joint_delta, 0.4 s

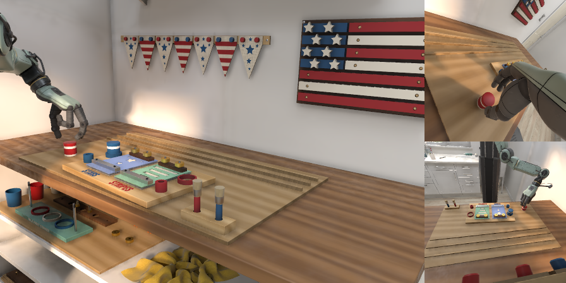R joints -76 30 52 -35 -97 112, 335 494 84, 1 -2 -100, 81 -59 2, 54, tips 20 20 149, 31 93 150, 8 93 150, -14 49 80. Torso joints 811. Base. Camera 192 -825 380, 45 86 -24, 89 -45 2

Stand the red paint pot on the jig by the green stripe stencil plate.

R502502488503513505501t500500500r500500500 B500500500
